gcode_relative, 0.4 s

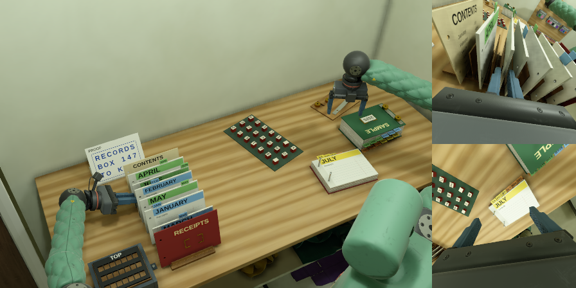R 550 -571 258, 0 0 -100, -75 -66 0, 102. L 863 177 106, -35 -87 -34, -93 29 21, 15. Base. Camera -101 680 1388, 52 -49 -70, -68 -73 -1

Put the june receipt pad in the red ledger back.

T2 G91 G1 X-3.1 Y-9.7 Z-3.4
